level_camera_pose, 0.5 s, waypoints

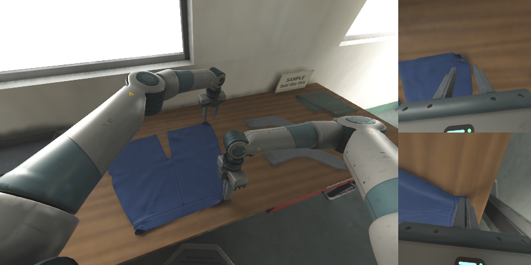R 110 610 229, -2 97 -25, 33 -23 -91, 2. L 59 554 648, -4 99 13, 95 0 32, 45. Base. Head 2 46. Camera 1440, 0 72 69, 100 0 0
R528653307498597475533477409002 L515639412496599513595500532045 B500500500 E500500

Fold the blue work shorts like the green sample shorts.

R528653307498597474533476409000 L516650411497599510595500530045 E501500
